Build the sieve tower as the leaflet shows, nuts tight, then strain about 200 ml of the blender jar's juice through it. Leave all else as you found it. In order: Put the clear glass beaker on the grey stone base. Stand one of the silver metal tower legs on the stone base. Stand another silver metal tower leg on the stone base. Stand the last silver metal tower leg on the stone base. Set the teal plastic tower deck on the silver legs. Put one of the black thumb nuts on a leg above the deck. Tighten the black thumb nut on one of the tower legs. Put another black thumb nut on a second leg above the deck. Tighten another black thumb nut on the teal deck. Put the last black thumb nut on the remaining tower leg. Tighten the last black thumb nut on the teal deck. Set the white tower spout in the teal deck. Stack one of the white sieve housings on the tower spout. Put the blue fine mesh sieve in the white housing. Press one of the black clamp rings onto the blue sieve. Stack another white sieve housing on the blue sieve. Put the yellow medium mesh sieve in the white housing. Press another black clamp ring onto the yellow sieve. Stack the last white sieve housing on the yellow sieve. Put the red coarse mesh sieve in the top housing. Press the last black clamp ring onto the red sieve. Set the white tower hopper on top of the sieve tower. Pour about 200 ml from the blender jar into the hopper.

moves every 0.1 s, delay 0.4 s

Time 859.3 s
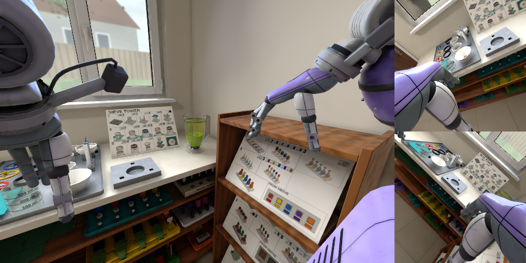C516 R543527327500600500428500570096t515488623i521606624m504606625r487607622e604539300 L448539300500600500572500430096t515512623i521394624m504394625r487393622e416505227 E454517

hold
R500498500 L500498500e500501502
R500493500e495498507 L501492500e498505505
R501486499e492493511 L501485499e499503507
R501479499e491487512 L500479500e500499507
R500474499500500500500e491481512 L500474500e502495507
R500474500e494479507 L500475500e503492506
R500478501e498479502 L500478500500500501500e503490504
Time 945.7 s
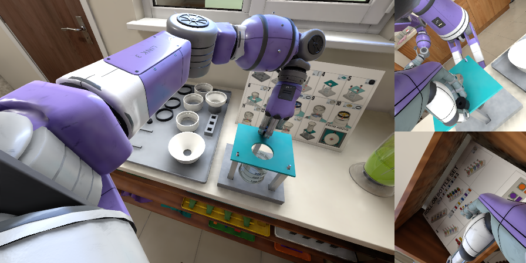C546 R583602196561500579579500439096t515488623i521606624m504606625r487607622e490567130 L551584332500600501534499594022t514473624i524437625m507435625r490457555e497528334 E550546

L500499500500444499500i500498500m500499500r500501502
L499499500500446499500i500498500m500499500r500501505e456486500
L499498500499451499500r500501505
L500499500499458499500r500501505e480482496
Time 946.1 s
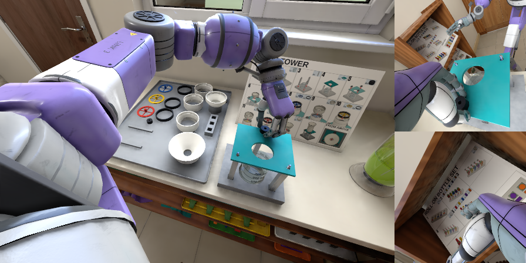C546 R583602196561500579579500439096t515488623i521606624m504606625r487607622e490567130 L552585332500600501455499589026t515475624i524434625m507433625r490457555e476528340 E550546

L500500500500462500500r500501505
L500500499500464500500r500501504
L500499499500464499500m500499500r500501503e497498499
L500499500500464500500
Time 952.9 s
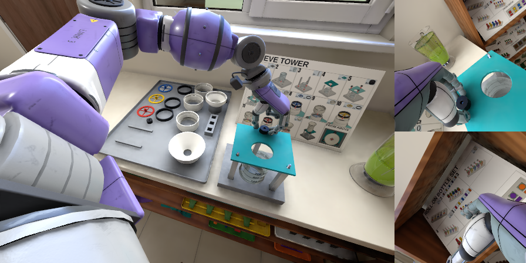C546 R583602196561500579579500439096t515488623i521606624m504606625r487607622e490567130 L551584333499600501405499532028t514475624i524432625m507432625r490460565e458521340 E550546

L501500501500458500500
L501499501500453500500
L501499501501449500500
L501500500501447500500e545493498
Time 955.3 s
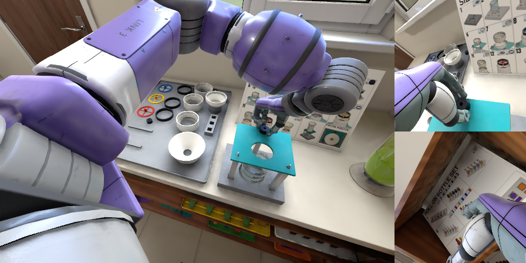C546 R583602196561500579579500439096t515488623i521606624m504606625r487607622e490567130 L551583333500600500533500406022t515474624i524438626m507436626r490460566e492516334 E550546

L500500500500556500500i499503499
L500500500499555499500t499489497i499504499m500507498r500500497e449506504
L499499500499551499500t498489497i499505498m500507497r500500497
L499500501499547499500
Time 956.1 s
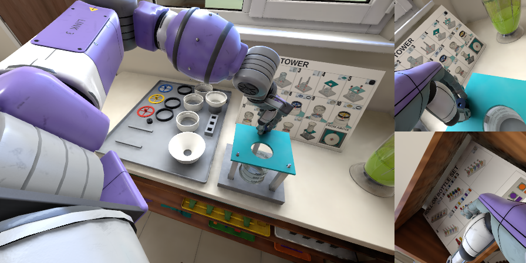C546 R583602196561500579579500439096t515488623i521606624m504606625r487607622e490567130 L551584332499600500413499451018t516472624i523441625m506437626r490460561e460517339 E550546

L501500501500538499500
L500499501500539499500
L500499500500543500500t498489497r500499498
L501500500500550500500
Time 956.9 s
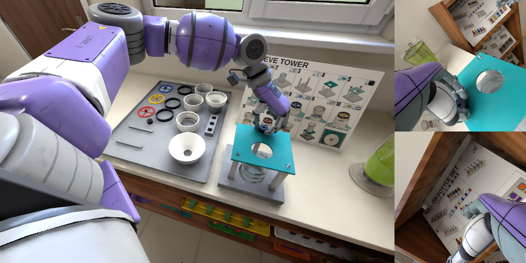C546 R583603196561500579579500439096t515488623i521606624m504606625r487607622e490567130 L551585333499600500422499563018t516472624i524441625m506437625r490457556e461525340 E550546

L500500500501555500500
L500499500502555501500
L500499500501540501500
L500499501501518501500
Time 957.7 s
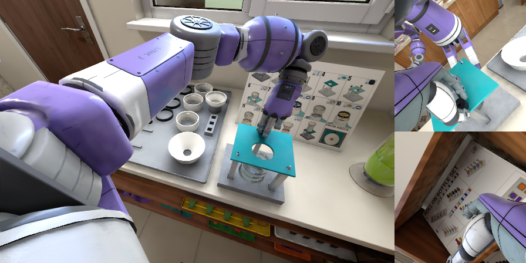C546 R583602196561500579579500439096t515488623i521606624m504606625r487607622e489567130 L551584333501600498554501584018t515472624i524441625m506437626r490457555e498528333 E550546

Lt499495499i500501500m500504499
L500500500500499500500t500499500i500501500m500501500r500500499
L500500500500492500500t500501500i500499500m500499500r500500499e495496502
L500500500501472500500t500501500i500498500m500499500
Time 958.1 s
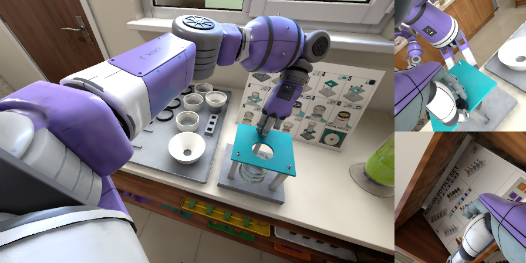C546 R583602196561500579579500439096t515488623i521606624m504606625r487607622e490567130 L551584333500600499555501584019t514472624i523440625m506437626r490457556e499528332 E550546

L500500500501454500500t500502500i500497500m500498500
L499500500500445500500t500502500i500497500m500497500e452500517
L500500500499444500500t500504500i500496500m500496500
L500500500499445499500t500502500e448496511
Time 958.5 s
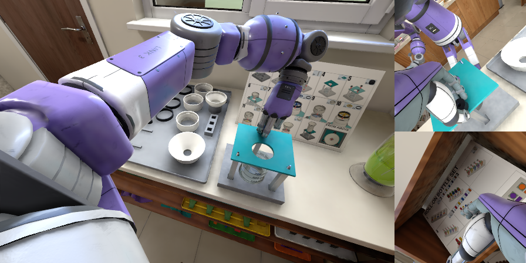C546 R583602196561500579579500439096t515488623i521606624m504606625r487607622e490567130 L551584333500600500539500592022t514474624i524439625m506435626r490457555e496527334 E550546

L500500500500444499500t501500500i500498500r500500501
L499499500500445500500i500497500m500499499r500501502
L500499500499447499500r500501503e459485499
L500500500500453499500i500498500r500502504
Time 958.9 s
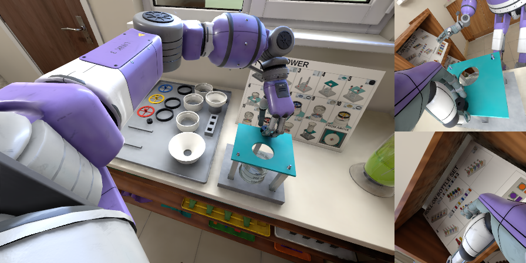C546 R583602196561500579579500439096t515488623i521606624m504606625r487607622e490567130 L551584333499600500470499595028t514477624i524436625m506431626r490457555e481527339 E550546

L500500500500460499500i500499500r500501505e481482496
L500501499500463500500m500501500r500501505
L500499499500464500500r500500505e494491498
L500499499499464500500t500499500
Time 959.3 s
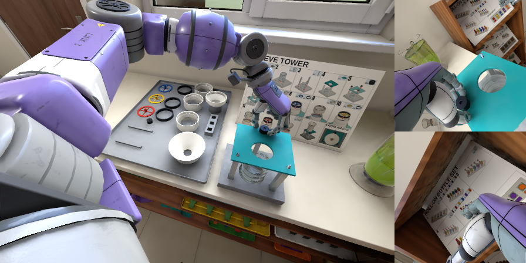C546 R583602196561500579579500439096t515488623i521606624m504606625r487607622e490567130 L551584333499600500411499546030t515476624i524432625m506430625r490458558e461524340 E550546

L500501500499463500500r500500502
L501500501500460500500
L501499501501456499500
L501500500501451500500r500500501
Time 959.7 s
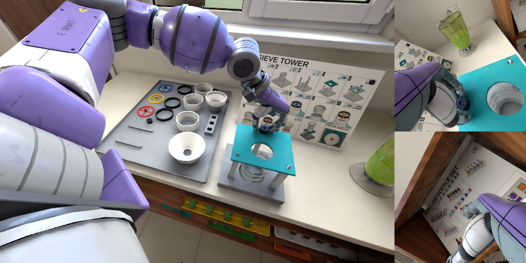C546 R583602196561500579579500439096t515488623i521606624m504606625r487607622e490567130 L551584333499600500400499493030t515476624i524432625m506431625r490459564e455517339 E550546

L501500500500447500500e544491498
L501500500500445500500
L500499501501445501500
L500500500500444501500e551499489
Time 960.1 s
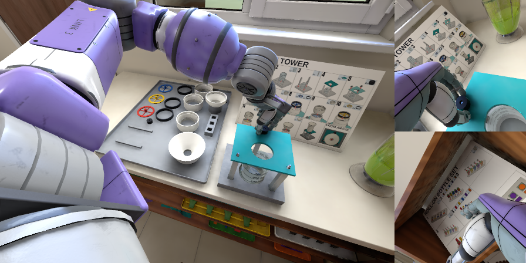C546 R583602196561500579579500439096t515488623i521606624m504606625r487607622e490567130 L551584333500600499423500437029t515475624i524432625m506431625r490459565e460517339 E550546

L500501499500445501500
L500500499500461501500
L500501499500484501500
L500500500500496501500
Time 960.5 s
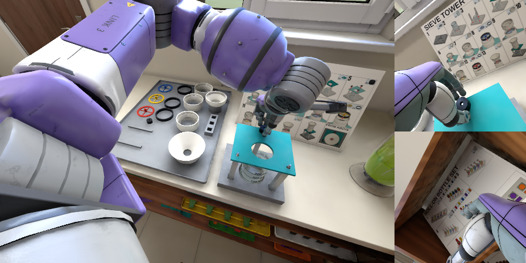C546 R583602196561500579579500439096t515488623i521606624m504606625r487607622e490567130 L551584333501600500492500400029t515475624i524432625m506431625r490459566e479514338 E550546

L500500500
Lt500499500i500501500m500501500
Lt500495500i500505500m500505500
L500500500500501500500
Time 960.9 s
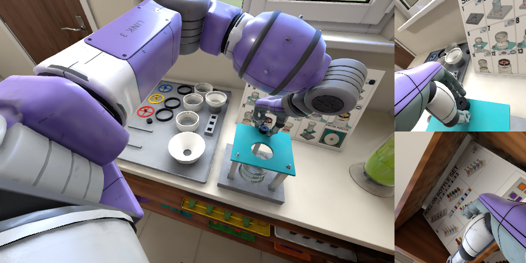C546 R583602196561500579579500439096t515488623i521606624m504606625r487607622e490567130 L551584333501600500537500407029t515475624i524432625m506431625r490459566e492516334 E550546

L500500500500502500500t500495500i500505500m500505500
L500500500500502500500t500501500i500501500m500505500
L500500500500502500500t500497499i500502499m500501499
L500500500500503500500t501492498i499503499m500502499r500500498
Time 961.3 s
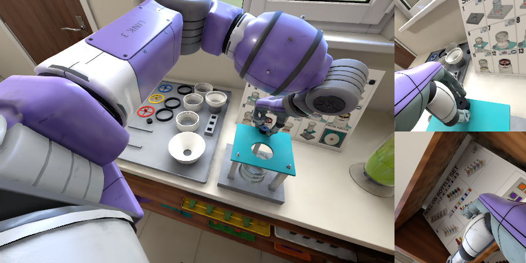C546 R583602196561500579579500439096t515488623i521606624m504606625r487607622e490567130 L551584333500600500537500407023t515473624i524434625m506434625r490459566e493516334 E550546

L500500500500517500500t501489497i499504499m500502498r500500497
L500500500499538500500t500491498e470495509
L499500500499550500500i500505499m500504499r500500497
L499500500500554499500t500491498m500504499r500500497e451498510
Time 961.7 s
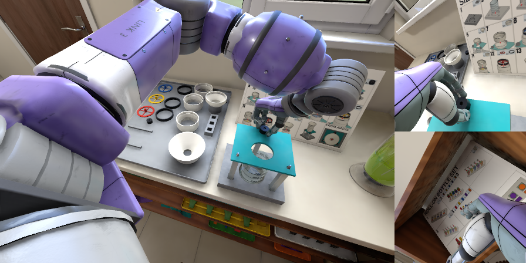C546 R583602196561500579579500439096t515488623i521606624m504606625r487607622e490567130 L551584333500600500534500406021t515472624i524436625m506437625r490459566e493516334 E550546

L499500500500556499500t500490497i499506498m500505498
L500500500500555500500t500489497r500500497
L500500500500553500500e455506502
L500500500499548499500r500499497
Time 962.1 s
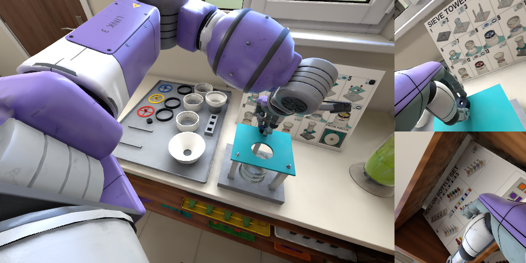C546 R583602196561500579579500439096t515488623i521606624m504606625r487607622e490567130 L551584333500600500479499402019t516471624i524436625m506436625r490459562e482515337 E550546

L500500500499544499500
L500500501499541499500
L500500502500539500500t499489497r500499498
L500500502500537500500
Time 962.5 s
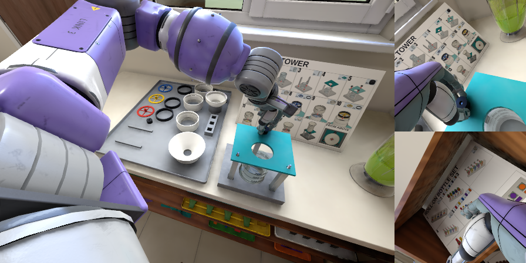C546 R583602196561500579579500439096t515488623i521606624m504606625r487607622e490567130 L551584332499600500415499447019t516471624i523437625m506437625r490459559e462516339 E550546

L500500501500537500500
L500500500500537499500
L500500500500542499500
L500500499500548500500e531510502
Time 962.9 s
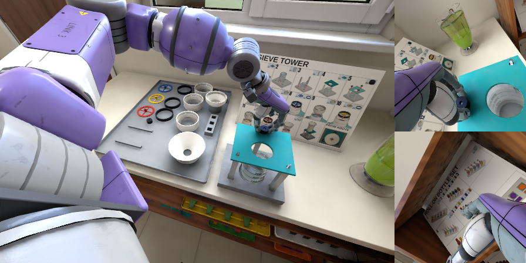C546 R583602196561500579579500439096t515488623i521606624m504606625r487607622e490567130 L551584333499600500400499504019t516471624i523437625m506437625r490458556e455518339 E550546

L501500499500554500500
L501500499500555500500
L500500500500555500500e552505493
L500499500500556500500
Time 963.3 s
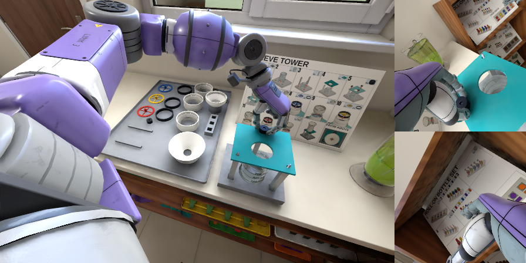C546 R583602196561500579579500439096t515488623i521606624m504606625r487607622e490567130 L551584333500600500425500566019t515471624i523437625m506437625r490458556e464525340 E550546

L500499500501555500500
L500500500501555500500e549499483
L500499500501544501500
L500499500501523501500
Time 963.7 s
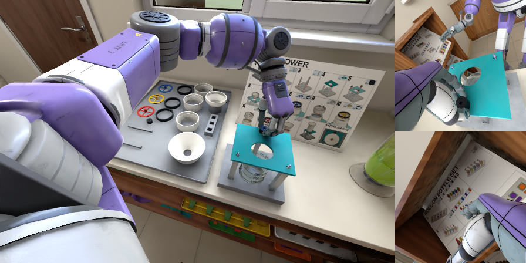C546 R583602196561500579579500439096t515488623i521606624m504606625r487607622e490567130 L551584333501600499487501599019t515471624i523437625m506437625r490458556e479527339 E550546

hold
hold
hold
hold
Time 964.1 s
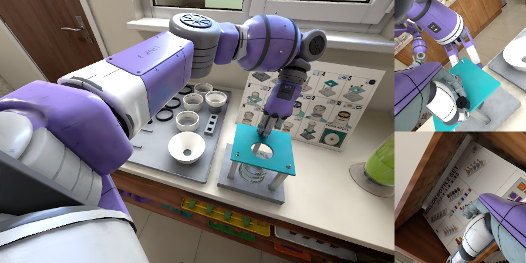C546 R583602196561500579579500439096t515488623i521606624m504606625r487607622e489567130 L551584332500600499553501585019t515471624i523437625m506437625r490458556e498528333 E550546

Lt499491498i500505499m500504499r500499500
L500499500501495500500t500497500i500502500m500501500r500499500
L500499500501476500500t500501500i500499500m500499500r500501500
L500500500500457500500t500501500r500501500e467499514
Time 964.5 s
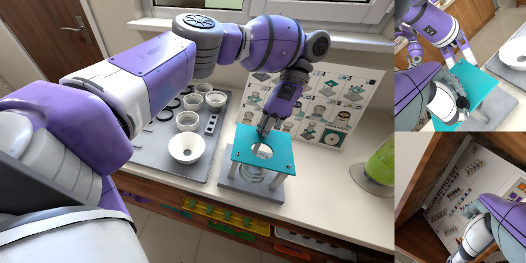C546 R583602196561500579579500439096t515488623i521606624m504606625r487607622e490567130 L551584332500600499555501584019t515471624i523437625m506437625r490458556e499528332 E550546

L499500501500447500500t500501500i500498500m500498500
L499499501500445500500t501502500i500497500m500498500e450497515
L500500500499444500500m500498500
L500500500499444499500e444493507
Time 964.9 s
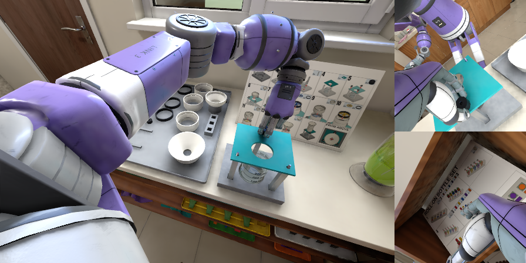C546 R583602196561500579579500439096t515488623i521606624m504606625r487607622e489567130 L551584333500600500534500594022t515472625i524436625m506435625r490458556e496528334 E550546

L499500500500444499500i500499500m500498500r500501503
L499500500500445499500t500501500i500499500r500501505
Re499500500 L500500499499452499500r500501507e468484497
L500499499499459499500r500501506
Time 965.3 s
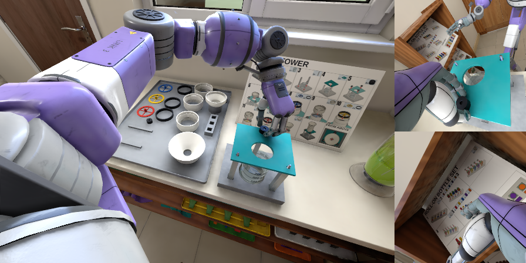C546 R583602196561500579579500439096t515488623i521606624m504606625r487607622e490567130 L551584333499600501455499589026t515474625i524433625m506433625r490458556e476527340 E550546

L500500500500462500500r500501505
L500501499500464500500
L500500499500464500500e497495499
L500499500500464500500
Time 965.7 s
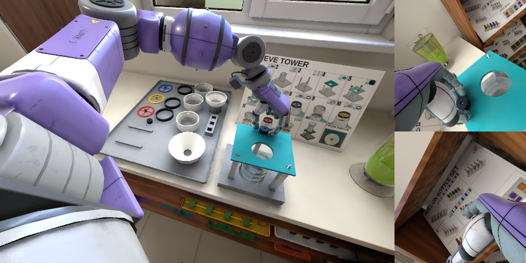C546 R583602196561500579579500439096t515488623i521606624m504606625r487607622e490567130 L551584333499600500404499528029t515475624i524432625m506431625r490459563e457519340 E550546

L500500501500460500500
L502499500500457499500
L501500500500452499500e532495500
L501500501500448500500
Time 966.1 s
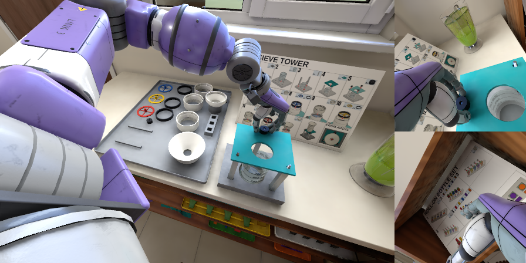C546 R583602196561500579579500439096t515488623i521606624m504606625r487607622e490567130 L551584332499600500402499482029t515475624i524432625m506431625r490460566e455516339 E550546

L501500501500444500500e552492495
L501500500500444501500
L500500500501444501500e553499489
L500501499500444501500
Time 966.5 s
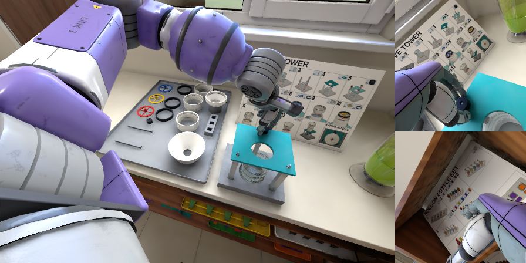C546 R583602196561500579579500439096t515488623i521606624m504606625r487607622e490567130 L551584332500600499433500426029t515475624i524432625m506431625r490460566e463516339 E550546

L500500499500456501500e536504489
L500500499500479501500
hold
hold
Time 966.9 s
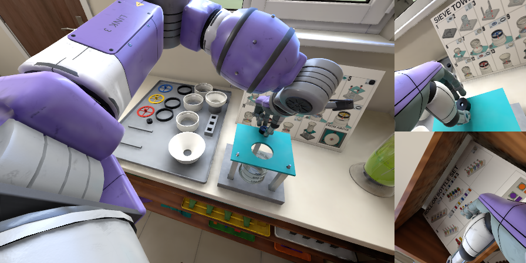C546 R583602196561500579579500439096t515488623i521606624m504606625r487607622e490567130 L551584333501600500509500400029t515475625i524432625m506431625r490460566e484514336 E550546

hold
hold
Lt500497500i500503500m500503500
L499500500500501500500t500494500i500505500m500505500
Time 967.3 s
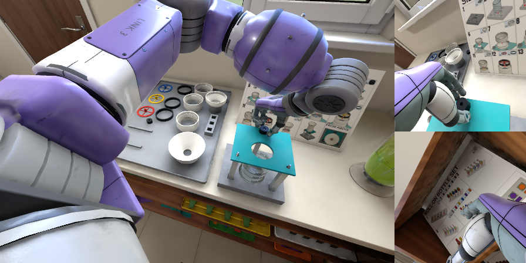C546 R583602196561500579579500439096t515488623i521606624m504606625r487607622e490567130 L551583333501600500537500407029t515475625i524432625m506431625r490460566e493515334 E550546

L499500500500502500500i500505500m500505500
L500500500t500499500i500505500m500505500
L500500500500502500500t500497499i500501499m500501499
L500500500500505500500t500492498i499502499m500503498r500500499
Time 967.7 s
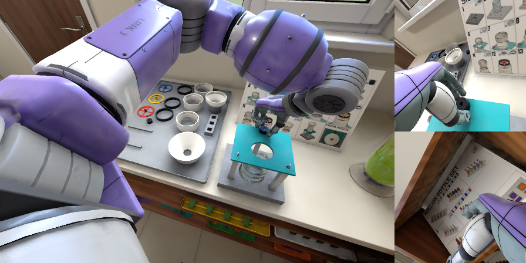C546 R583602196561500579579500439096t515488623i521606624m504606625r487607622e490567130 L551584333500600500537500407026t515474625i524433625m506433625r490460566e493515334 E550546

L500500501500523500500t501487497i499503499m500504498r500500497
L500500501500543500500t500487497i499505499m500505498e466496510
L499500500500554500500i499506499r500500497
L499501500499555500500i499506498m500506498r500500497e451500509
